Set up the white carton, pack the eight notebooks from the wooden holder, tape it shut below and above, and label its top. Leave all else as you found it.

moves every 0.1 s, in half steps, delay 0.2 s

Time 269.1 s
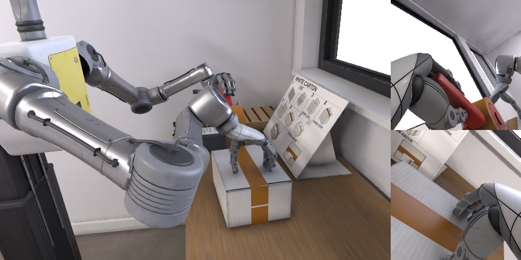C522 R531602433501600500599499511075t511506634i525596635m507598635r489597631e483554343 L522573514519541411480590538017t515469634i524437634m507435636r489445630e426588577

Rm501505502 L497502490492502497500t501460483r500503499
L499504484496504496500t501460483
L501496476500504498500t500460483r500503499
Rm500505501 L502482470504502500500t500460483i498516493r500499500
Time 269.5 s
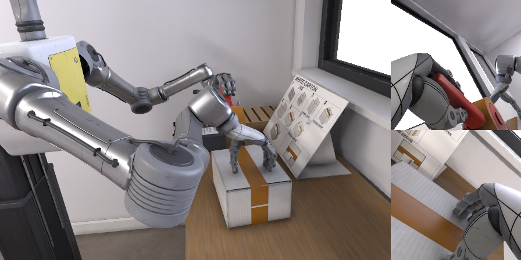C522 R531602433501600500599499510075t511506634i525596635m507597635r489597631e483554343 L522573514519542411482590539017t515469634i524437634m507435636r489444630e427588576

Rt500501499 L502476466508500500500t500460483
Rm500504501 L502474466508500502500t500460483r500499500
L502476466508500502500t500460483r500502500
R498514498 L504474468508498502500t500460483
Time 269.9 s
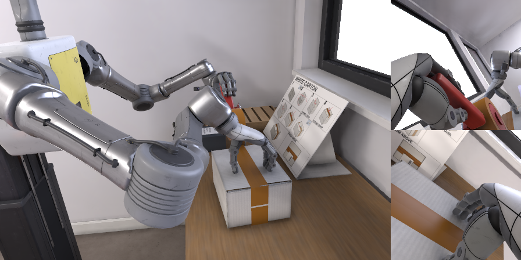C522 R531602433501600500599499511075t511505634i525596635m507597635r489597631e483554343 L522571509517551416482586548017t515469634i525437634m507435636r489444630e429583580

L504476468508498502500t500460483r500501500
Rt500502501 L502476468506500502500t500461484i498515494r500496501
Rm500503501 L501484478502500500500t500461484
R496508498 L501490490t500461484r500498500
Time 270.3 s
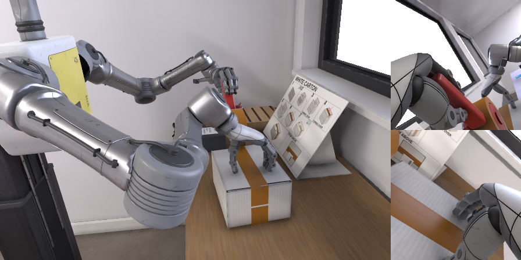C522 R531603433502600500599498511076t511505633i525596635m507597635r489597631e483554343 L523567504517561422479579558017t515469634i525437634m507435636r489445630e433576583

R496480494 L501488514498504500500t500461484r500503499
R495450488500498502500t500502500e505462486 L504480536502510500500t500461484i497514494
R492448472502484498500t500500499m500499500 L517470547506510500500t500462484
R487468455504468496500t500499500m500497499 L533464550508508500500t500463485r500499500
